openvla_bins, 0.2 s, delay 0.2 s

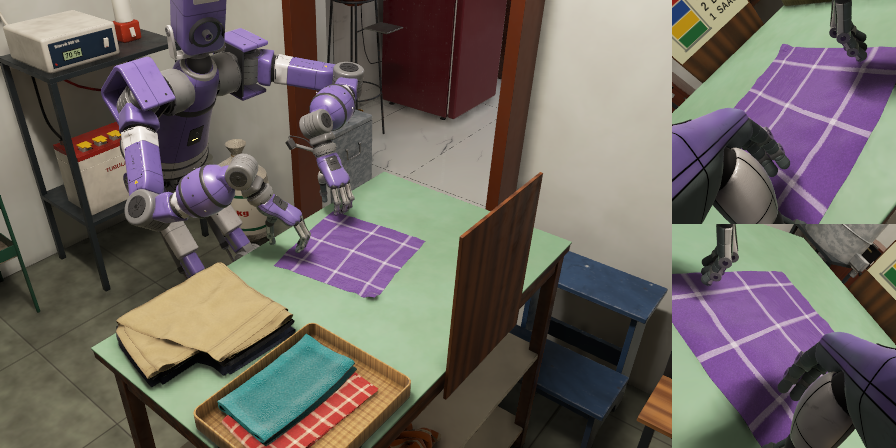R -125 44 1630, -5 84 55, 99 11 -8, 53, tips 15 13 124, 21 81 126, 4 81 125, -13 82 121. L -13 -54 1778, -1 81 59, -54 -51 67, 54, tips 15 -12 124, 21 -81 125, 4 -82 125, -12 -82 122. Base. Camera 1766, -2 -84 -54

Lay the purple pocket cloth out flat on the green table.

128 132 131 128 128 128 142 128 128 128 128 128 128 128 128 128 128 128 128 127 132 131 128 128 128 143 128 128 128 128 128 128 128 128 128 128 128 128 128 128 128
